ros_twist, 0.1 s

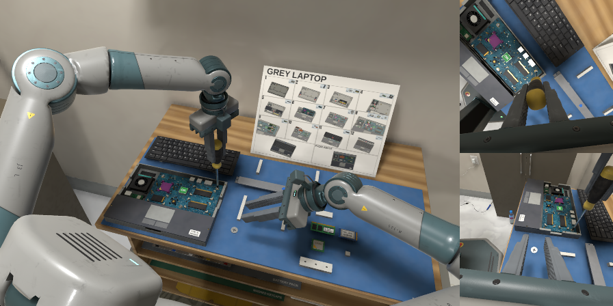R 467 -183 940, 15 78 -61, 98 -19 -1, 32. L 615 -83 995, 0 0 -100, 75 -66 0, 29. Base. Camera -56 -180 1696, 69 6 -72, 8 -100 0

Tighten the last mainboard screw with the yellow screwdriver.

right_twist: {linear: {x: 0.000, y: 0.000, z: 0.000}, angular: {x: 0.00, y: 0.00, z: 0.00}}
right_gripper: {position: 0.032}
left_twist: {linear: {x: -0.003, y: 0.013, z: 0.000}, angular: {x: 0.00, y: 0.01, z: -1.91}}
left_gripper: {position: 0.020}
cmd_vel: {linear: {x: 0.000, y: 0.000}, angular: {z: 0.00}}
